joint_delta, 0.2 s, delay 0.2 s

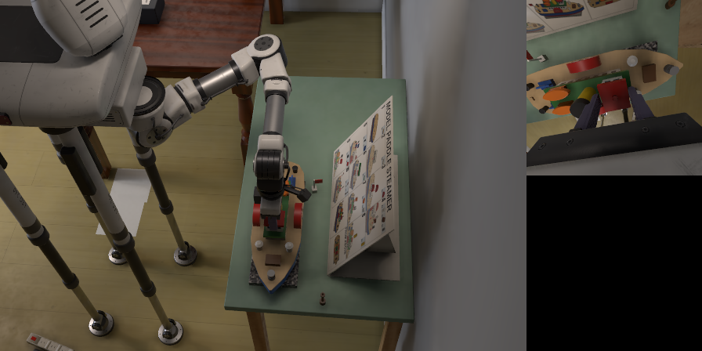R joints -38 99 84 127 79 89 91, 579 -168 151, 0 0 -100, 0 -100 0, 49. Torso joints 590. Base. Camera 736 -1012 1528, -12 57 -81, 99 10 -7

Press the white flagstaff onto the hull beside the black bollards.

R503500500499500500499500 B500500500
